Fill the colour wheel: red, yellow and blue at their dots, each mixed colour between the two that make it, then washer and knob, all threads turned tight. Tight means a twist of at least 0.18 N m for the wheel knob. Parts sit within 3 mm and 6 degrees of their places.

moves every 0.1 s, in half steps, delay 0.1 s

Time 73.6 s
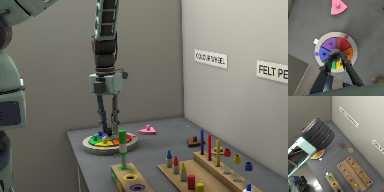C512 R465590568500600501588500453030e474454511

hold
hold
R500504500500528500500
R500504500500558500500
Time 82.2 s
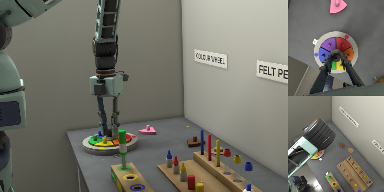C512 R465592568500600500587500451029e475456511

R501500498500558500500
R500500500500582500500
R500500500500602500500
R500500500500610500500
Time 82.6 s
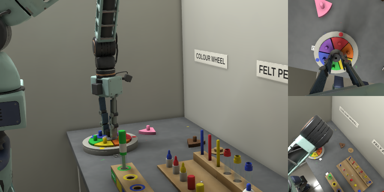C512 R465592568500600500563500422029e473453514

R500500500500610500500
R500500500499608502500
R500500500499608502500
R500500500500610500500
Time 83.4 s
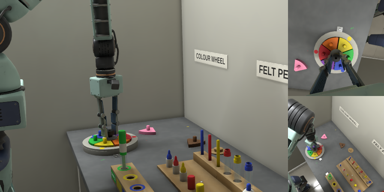C512 R465592568500600500417500444029e460444527

R500500500499608502500
R500500500497608501500
R500500500499608502500
R500500500500608500500
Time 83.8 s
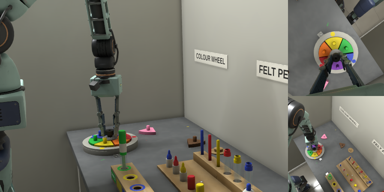C512 R465592568500600500403500523029e453442533

R500500500499608502500
R500500500499610502500
R500500500500608500500
R500500500500606500500
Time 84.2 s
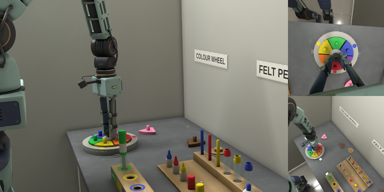C512 R465592568500600500452500587029e447441539

R500500500500608500500
R500500500500608500500e477500519
R500500500500608500500
R500500500500608500500
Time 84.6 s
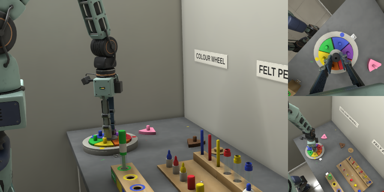C512 R465592569500600500531500595029e441441543

R500500500500606500500
R500500500500608500500
R500500500500608500500
R500500500500608500500
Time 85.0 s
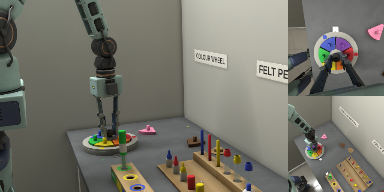C512 R465592569500600500591500541029e435441548

R500500500500604500500
R500500500500588500500e478508517
R500500500500568500500
R502500501500538500500
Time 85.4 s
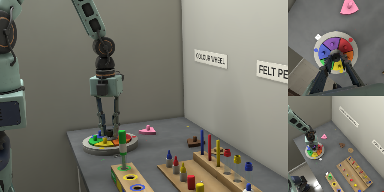C512 R465592569500600500594500467029e429443553

hold
hold
R500500500500500500512
hold
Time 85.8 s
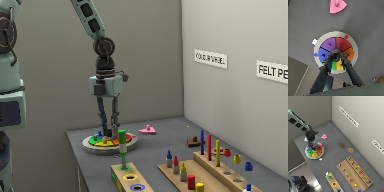C512 R465592569500600500587500451029e427443554

hold
hold
R500500500500494500500
R500500500500472500500
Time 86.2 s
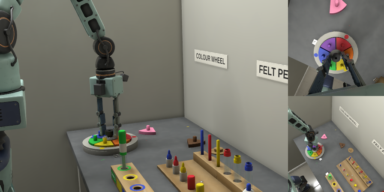C512 R465592569500600500587500451042e427443554

R501500498500446500500
R501500498499420502500
R500500500499400502500
R499500502500392500500
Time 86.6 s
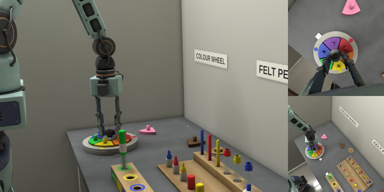C512 R465592568500600500599500487042e431443552

R500500500500390500500
R500500500500392500500
R502500501502392501500
R500500500502394501500
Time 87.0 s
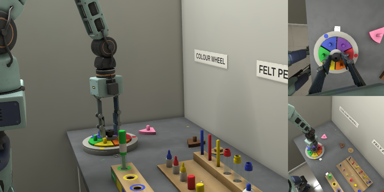C512 R465592569500600499576500565042e437441547

R500500500500394500500
R498500499500392500500
R500500500500392500500
R500500500500392500500
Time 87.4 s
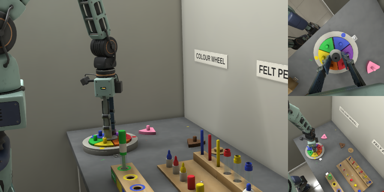C512 R465592569500600500504500600042e443441542

R500500500500392500500
R500500500500394500500
R500500500500394500500e535506471
R500502500500394500500
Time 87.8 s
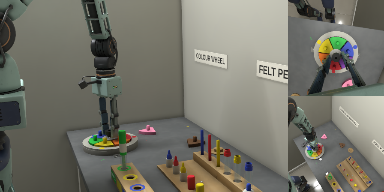C512 R465592569500600500429500571042e449441537

R501500498500392500500
R500500500500392500500
R500500500500392500500
R500500500500392500500
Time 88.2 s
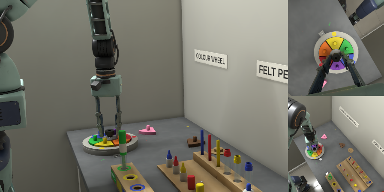C512 R465592568500600500400500496042e456443531

R500500500500392500500
R500500500500392500500
R500500500500392500500
R500500500500392500500
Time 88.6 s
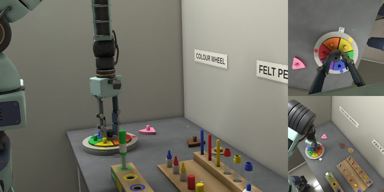C512 R465592568500600500435500424042e463446524

R500502500500392500500
R500500500502392501500
R500500500502394501500
R501500498500392500500
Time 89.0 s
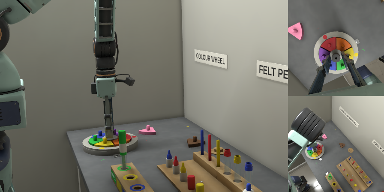C512 R465592568500600500512500401042e469450518

R500500500500396500500
R500500500500410500500
R501500498501430498500
R500502500500462500500
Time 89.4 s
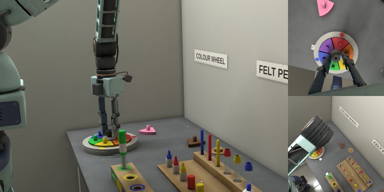C512 R465592568500600500578500437042e474455513

hold
R500500500
R500498500500500500460
R500500500500500500460
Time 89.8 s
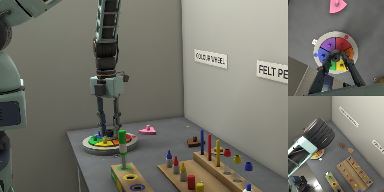C512 R465592568500600499587500451042e475456512

R500500500500500500460
R500500500500500500466
hold
hold
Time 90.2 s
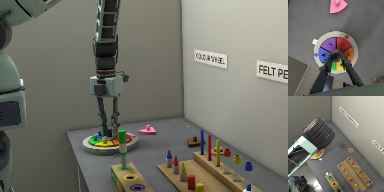C512 R465592568500600500587500452030e475456512

hold
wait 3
R501500498500528500500e497496501
R501500498500558500500
R501500498500584500500
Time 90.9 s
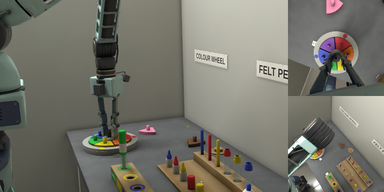C512 R465592568500600500579500439029e475456512

R500500500500600500500
R500500500500608500500
R500500500500610500500e476480523
R500500500500610500500
